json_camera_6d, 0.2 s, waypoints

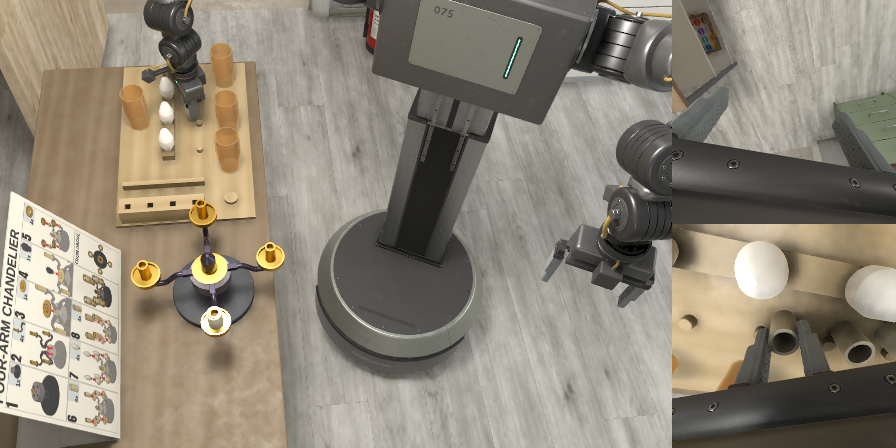R -365 -292 1713, -7 53 85, -50 -75 43, 28. L 387 96 1061, -6 53 85, 94 32 -13, 110. Base. Camera 1369, 6 -53 -85
{"right": {"position": [-0.365, -0.292, 1.713], "rotation": [-0.861, 0.398, -0.317, -0.504, -0.751, 0.427], "gripper": 0.028}, "left": {"position": [0.387, 0.096, 1.061], "rotation": [0.339, -0.787, 0.516, 0.938, 0.321, -0.128], "gripper": 0.110}, "base": [0.000, 0.000, 0.000]}

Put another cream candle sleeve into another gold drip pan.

{"right": {"position": [-0.365, -0.296, 1.706], "rotation": [-0.861, 0.398, -0.318, -0.504, -0.750, 0.427], "gripper": 0.021}, "left": {"position": [0.387, 0.096, 1.061], "rotation": [0.340, -0.787, 0.515, 0.938, 0.321, -0.129], "gripper": 0.110}, "base": [0.000, 0.000, 0.000]}
